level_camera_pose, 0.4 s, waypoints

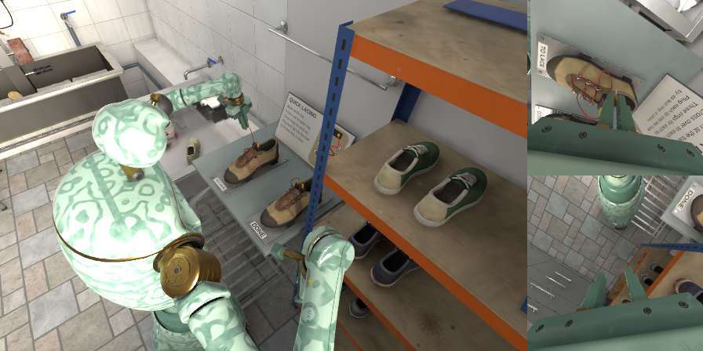R 75 686 245, -17 99 2, 14 0 99, 34. L -98 782 1005, 21 98 -5, 64 -10 76, 7. Base. Camera 974, -1 74 67, 100 2 0
R519671311483599502514500599034 L476696501521598495564490576007 B500500500

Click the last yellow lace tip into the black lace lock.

R519671311483598502514500599034 L478694496543590497517495598000
